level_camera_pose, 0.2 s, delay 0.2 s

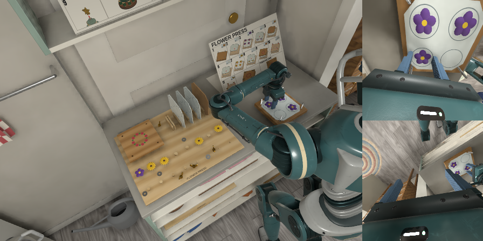R 643 658 696, 0 100 0, -99 0 -16, 110. L 326 943 798, 1 100 -1, 34 -1 -94, 49. Base. Camera 980, -10 79 61, 99 12 0
R661665424500600500401500484110 L582736450501600499534499406049 B500500500

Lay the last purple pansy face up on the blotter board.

L579725448501600499534499406054
